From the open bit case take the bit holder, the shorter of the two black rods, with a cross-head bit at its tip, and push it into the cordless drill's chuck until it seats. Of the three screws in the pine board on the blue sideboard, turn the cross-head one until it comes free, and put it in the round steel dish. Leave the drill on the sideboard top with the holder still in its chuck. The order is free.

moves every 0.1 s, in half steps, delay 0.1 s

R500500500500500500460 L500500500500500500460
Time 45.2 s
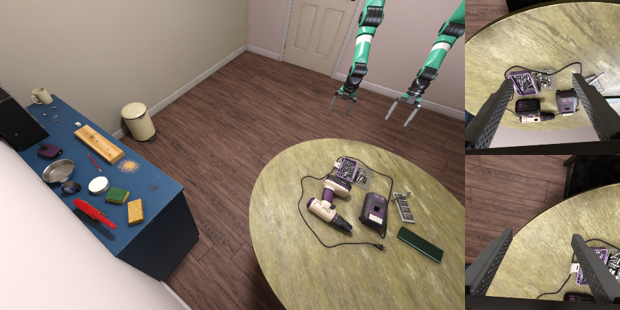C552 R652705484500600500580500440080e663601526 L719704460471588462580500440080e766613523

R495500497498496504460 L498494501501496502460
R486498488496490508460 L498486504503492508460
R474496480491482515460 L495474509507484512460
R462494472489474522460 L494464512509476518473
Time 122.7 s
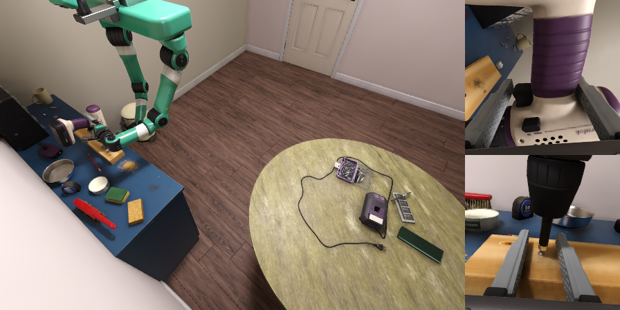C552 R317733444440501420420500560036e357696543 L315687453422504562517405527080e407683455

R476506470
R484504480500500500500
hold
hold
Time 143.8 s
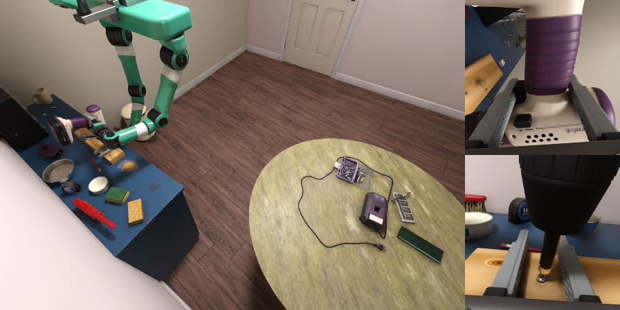C552 R311733436440500420420500560036e356696533 L316685453422509563514406530064e407684455

hold
hold
hold
hold
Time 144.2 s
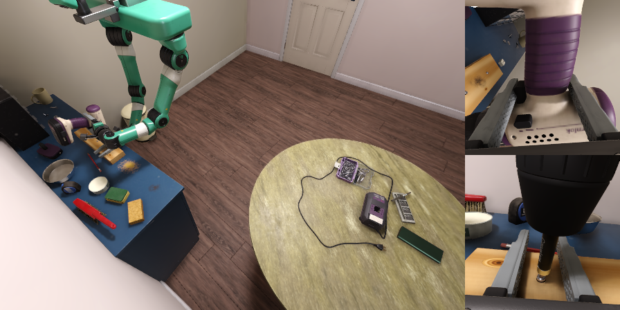C552 R311733436440500420420500560036e356696533 L315685453422508563514406530064e407684455

hold
hold
hold
hold
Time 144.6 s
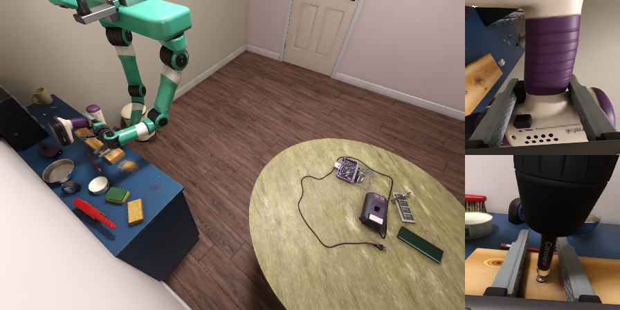C552 R311733436440500420420500560036e356696533 L316685453422508563514406530065e408684455

hold
hold
hold
hold
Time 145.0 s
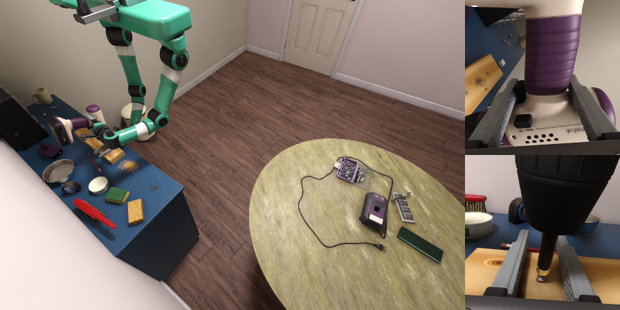C552 R311733436440500420420500560036e356696533 L316685453423508563514406530064e407684455

hold
hold
hold
hold
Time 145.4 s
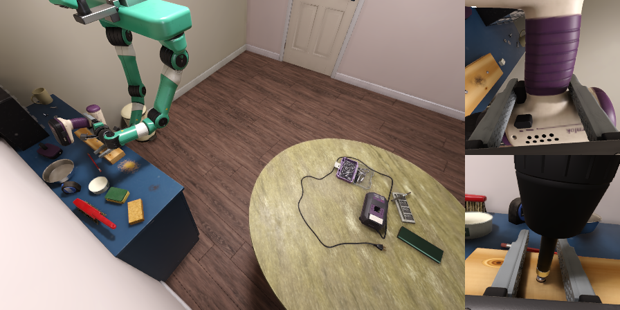C552 R311733436440500420420500560036e356696533 L316685453422508563514406530065e407684455

hold
hold
hold
hold
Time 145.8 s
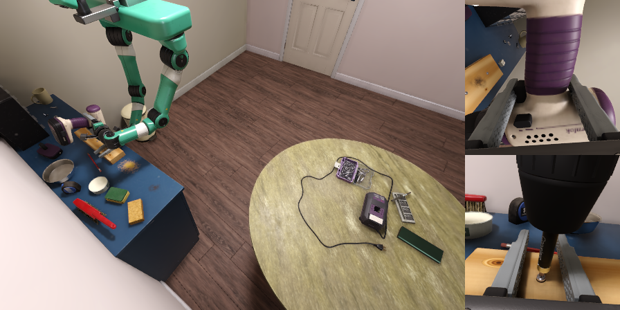C552 R311733436440500420420500560036e356696533 L316685453422508562514406530065e407684455

hold
hold
hold
hold
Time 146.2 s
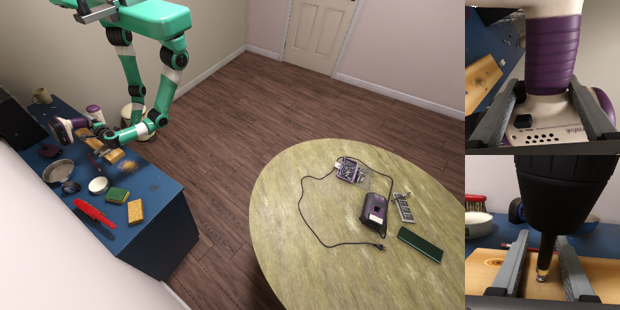C552 R311733436440500420420500560036e356696533 L316685453422508563515406530065e407684455

hold
hold
hold
hold
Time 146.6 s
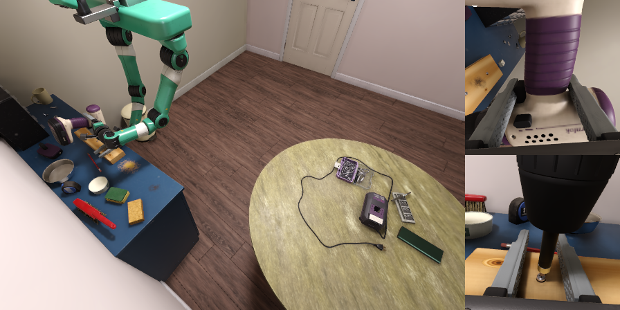C552 R311733436440500420420500560036e356696533 L316685453422508563514406530064e408684455

hold
hold
hold
hold
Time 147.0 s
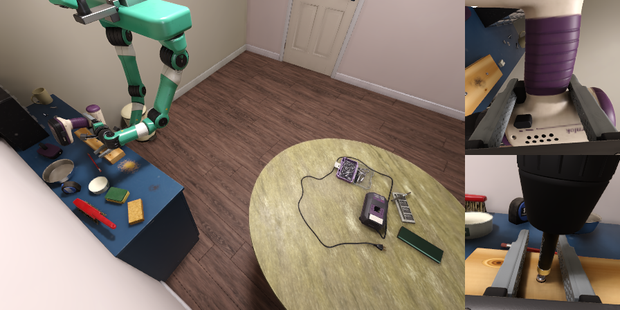C552 R311733436440500420420500560036e356696533 L316685453422508563514406530064e407684455

hold
hold
hold
hold
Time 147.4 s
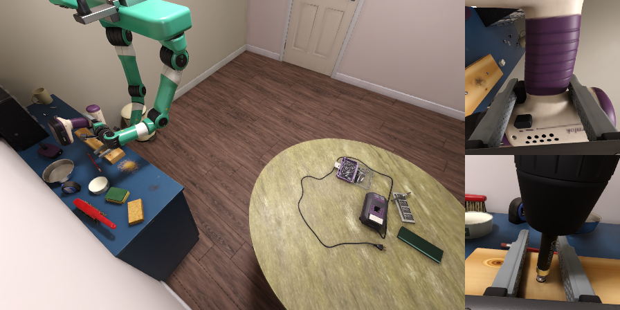C552 R311733436440500420420500560036e356696533 L316685453422508563514406530064e407684455

hold
hold
hold
hold
